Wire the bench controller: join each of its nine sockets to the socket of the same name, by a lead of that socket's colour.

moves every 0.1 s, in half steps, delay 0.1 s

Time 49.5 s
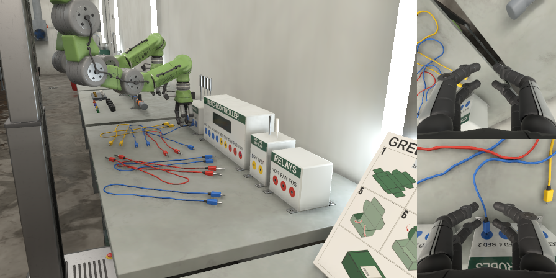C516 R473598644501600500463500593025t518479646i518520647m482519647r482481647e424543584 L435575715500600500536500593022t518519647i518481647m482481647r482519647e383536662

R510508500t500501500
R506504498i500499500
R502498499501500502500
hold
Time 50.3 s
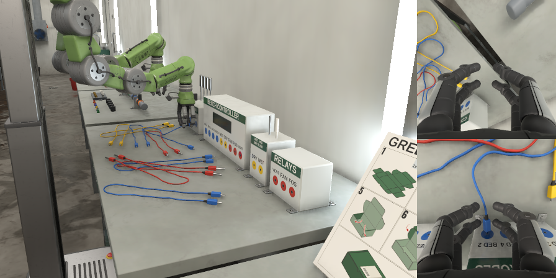C516 R475599645500600500464500593022t518481646i518519647m482519647r482481647e426543585 L435575715500600500536500593022t518519647i518481647m482481647r482519647e383536662

R499502496t500505500i500495500m500495500r500505500
Ri500495500m500495500r500505500
Rt500505500i500495500m500494500r500505500
Rt500504500i500495500m500500499r500501499
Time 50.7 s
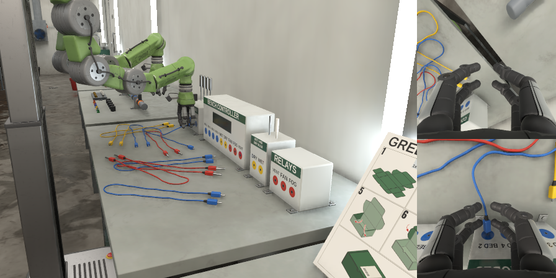C516 R475600645500600500464500593013t518485646i518514647m482516647r482485647e426543585 L435575715500600500536500593022t518519647i518481647m482481647r482519647e383536662

Rt500505500i500495500m500500499r500500499
Rt500505500i500495500
Rt500505500i500495500
Rt500505500i500495500
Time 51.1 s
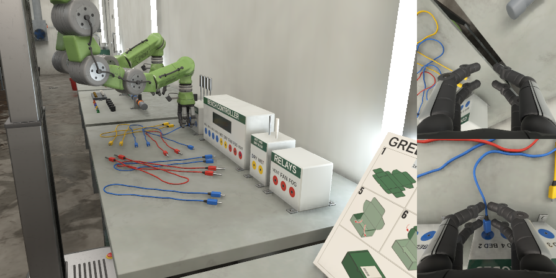C516 R475600644500600500464500593001t518491647i518509647m482516647r482485646e426543585 L435575715500600500536500593022t518519647i518481647m482481647r482519647e383536662

Rt500505500i500494500
Rt500506499i500493499
Rt500508499i500492499
Rt500512494i500484492m500486495r500513495
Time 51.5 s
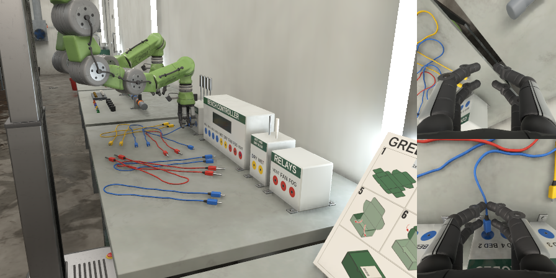C516 R475600645500600500464500593000t519493648i518507649m482516647r482485646e426543585 L435575715500600500536500593022t518519647i518481647m482481647r482519647e383536662

R499496498t500525485i500465477m500468483r500531484
R499494498500500503500t500537473i500451458m500454468r500544469
R499494498t500538470i500449452m500452462r500546463
R502496499
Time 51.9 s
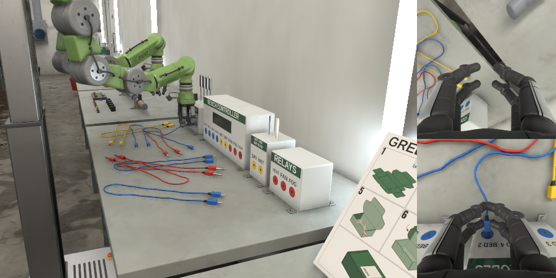C516 R475599645499600500464500593000t519496647i518505647m482512645r482490645e426543585 L435575715500600500536500593022t518519647i518481647m482481647r482519647e383536662

R508498501500500500500
R514498502
R518496504
R521496505
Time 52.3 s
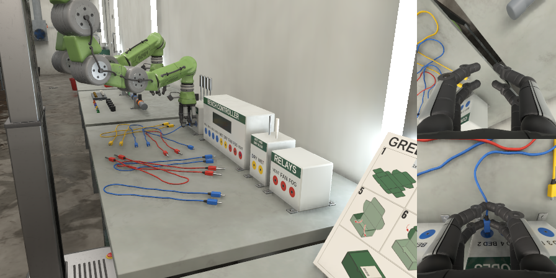C516 R476599645498600499464500593000t519496647i518505648m482512645r482490645e428542586 L435575715500600500536500593022t518519647i518481647m482481647r482519647e383536662

R521496505
R514498502
R504496499
R498496497
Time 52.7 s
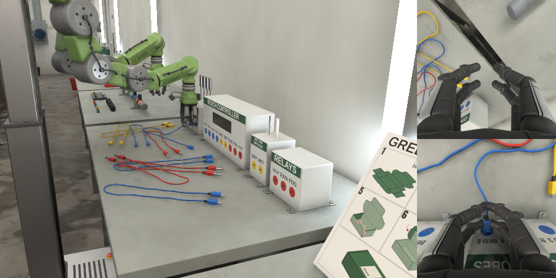C516 R477599646497600499464500593000t519496647i518505648m482511645r482489645e429541588 L434575714500600500536500593022t518519647i518481647m482481647r482519647e383536663

R498498497
hold
hold
hold
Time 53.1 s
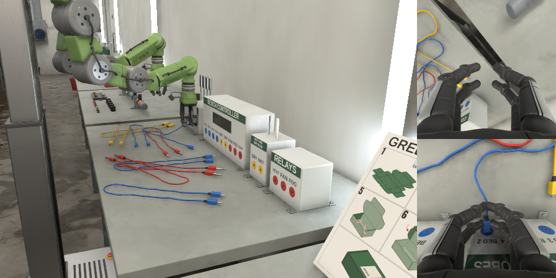C516 R477599646498600500464500593000t519496647i518505647m482511645r482489645e428542587 L435575715500600500536500593022t518519647i518481647m482481647r482519647e383536663

Rt500537472i500450454m500454464r500545464
R500498497t500527481i500461469m500463476r500536476
Rt500504494i500488490m500486494r500513494
R500496497t500487499i500511498m500505501r500494501
R500494497t500485501i500515500m500508502r500491502
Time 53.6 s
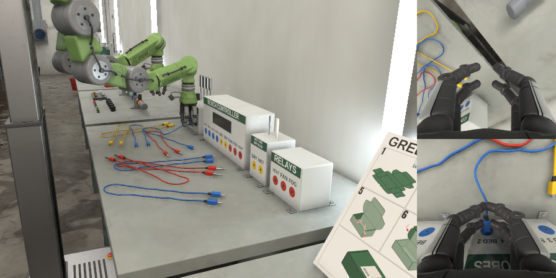C516 R477599646498600500464500593000t519493645i518504645m482512645r482488645e428542587 L435575715500600500536500593022t518519647i518481647m482481647r482519647e383536662

R496490495t500486502i500518502m500508501r500491501
R477474489t500495501i500509502r500495501
R453460480500502500500i500502500m500501500r500499500
R420458469500514500500i500499500
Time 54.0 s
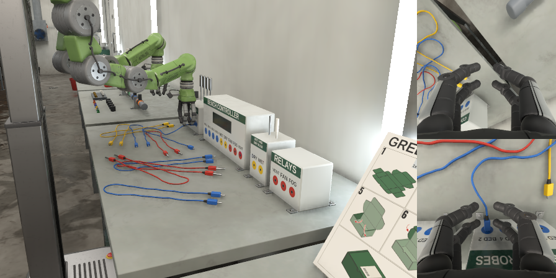C516 R474595645499600500464500593025t519480647i518521647m482520647r482480647e427541586 L435575715500600500536500593022t518519647i518481647m482481647r482519647e383536662

R396466459500528500500t500501500
R396482445498542501500
R411496429498552501500
R456506409498558501500e452516424 Le501502502
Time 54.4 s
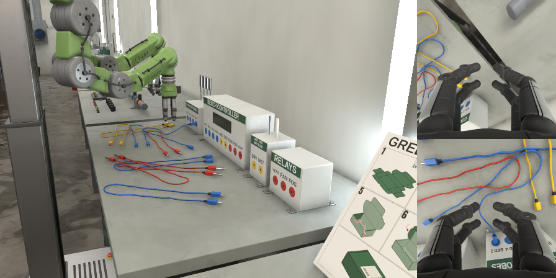C516 R455589635499600501487499599023t519481647i518519646m482519647r482480647e414545575 L435575715500600500536500593022t518519647i518481647m482481647r482519647e383536662

R501510393500558503500e468512429
R532510388500558503500e478512439
R547512391498560501500e487512455
R571508414497560500500e509504481
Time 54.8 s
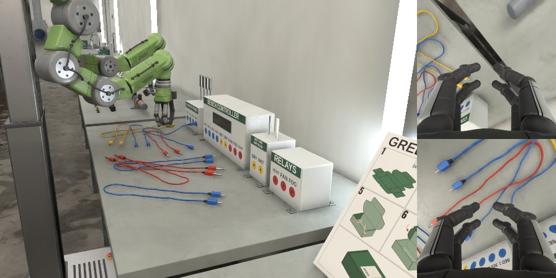C516 R456591614499600502528499596022t519481647i518519646m482519647r482480647e406549560 L435575714500600500536500593022t518519647i518481647m482481647r482519647e383537663

R590510437497558500500
R595516458497554500500
R582526467497550500500
R551528465499536498500
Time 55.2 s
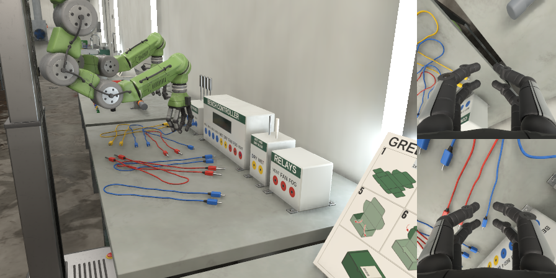C516 R473594602499600501564500577022t519481647i518519646m482519647r482480647e411551559 L435575715500600500536500593022t518519647i518481647m482481647r482519647e383537663

R519526461499522498500
R503514470
R498504487
hold
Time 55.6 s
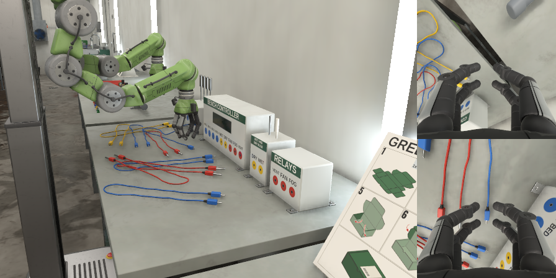C516 R478598596499600500574500567022t519481647i518519646m482519647r482480647e413553558 L435575714500600500536500593022t518519647i518481647m482481647r482519647e383537663

hold
hold
hold
R503520500500510500500
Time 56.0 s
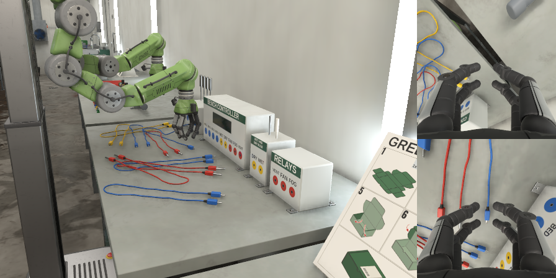C516 R478599596500600500574500567022t519481647i518519646m482519647r482480647e413554558 L435575715500600500536500593022t518519647i518481647m482481647r482519647e383537663

R507542502500518500500
R504548502500514500500
R500538500502506499500
R499522498
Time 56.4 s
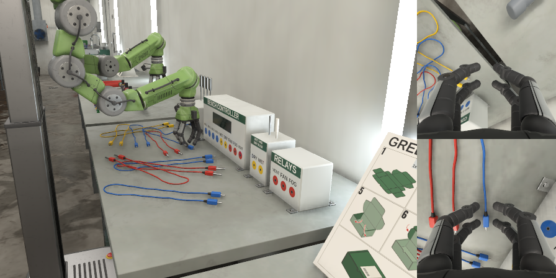C516 R479607596499600500580501560022t519481647i518519646m482519647r482480647e414557558 L435575714500600500536500593022t518519647i518481647m482481647r482519647e383537663

R499508498
hold
Rr500501500
R498504497500500500500
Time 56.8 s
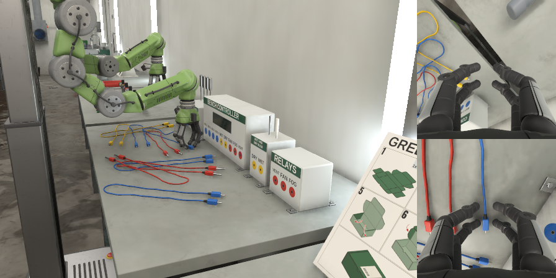C516 R479608597500600500580500560022t519481647i518519646m482519646r482481646e414558558 L435575714500600500536500593022t518519647i518481647m482481647r482519647e383537663

hold
Rt500503500i500498500m500498500r500502500
R496500498t500505500i500495500m500495500r500504500
R496498498r500504500
Rt500505500i500495500m500495500r500504500
Rt500505500i500495500m500495500r500504500
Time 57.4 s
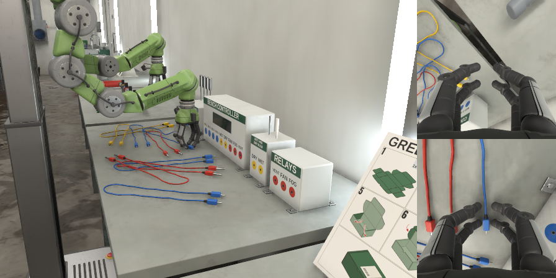C516 R479608596500600500580500560015t519485647i518516646m482515646r482484646e413558558 L435575715500600500536500593022t518519647i518481647m482481647r482519647e383537663

Rt500505500i500495500m500495500r500504500
Rt500505500i500495500m500499500r500500501
R498498497t500505500i500495500m500501500r500499500
Rt500505500i500495500
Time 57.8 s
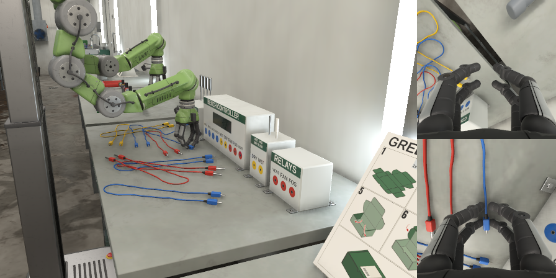C516 R479608596500600500580500560003t519491647i518510647m482513647r482486647e413558558 L435575715500600500536500593022t518519647i518481647m482481647r482519647e383537663

R499498498t500506500i500495500
Rt500507499i500493499
Ri500492499
Rt500511495i500486494m500488496r500512496
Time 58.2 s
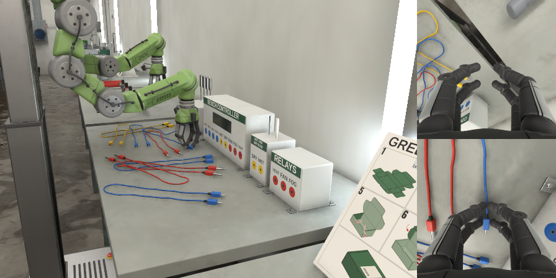C516 R479608596500600500580500560000t519494648i518509648m482514647r482485647e413558558 L435575715500600500536500593022t518519647i518481647m482481647r482519647e383537663

R499498498t500519490i500475486m500477489r500523490
R499492498t500525485i500466479m500470483r500530484
R502468503500498500500
R504444509500492500500i500469480m500471484
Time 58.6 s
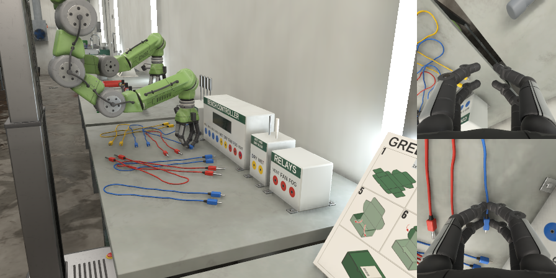C516 R479607596500600500580500560000t519496647i518507648m482511646r482488646e413558558 L435575715500600500536500593022t518519647i518481647m482481647r482519647e383537663

R500444507500460500500
R496458501500426500500
R496470498500408500500
R498474501500406500500
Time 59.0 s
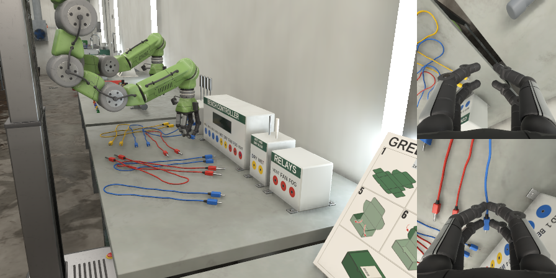C516 R479597598500600500560500580000t519496647i518507647m482511646r482488646e415552559 L435575715500600500536500593022t518519647i518481647m482481647r482519647e383537663

R501482504500406500500
R504492509500406500500
R513504515500416500500
R520514517500434500500e519484513 Le501502502
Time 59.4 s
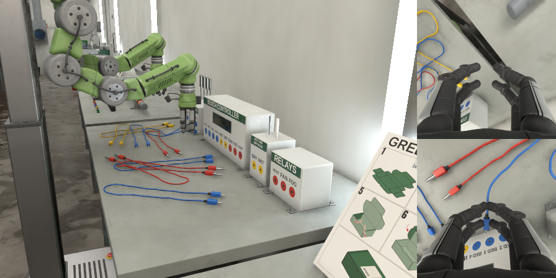C516 R480593599500600500495500600000t519496647i518507647m482511646r482488646e416548560 L435575714500600500536500593022t518519647i518481647m482481647r482519647e383537663

R526522516500462500500
R527524513
R518516507500498497500
R507504502
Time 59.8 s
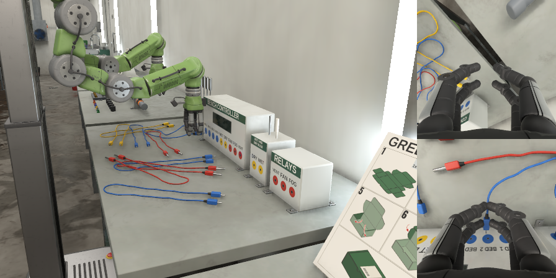C516 R485598603499600500464500593000t519496647i518507647m482511646r482488646e420546563 L435575715500600500536500593022t518519647i518481647m482481647r482519647e383537663

hold
hold
hold
hold
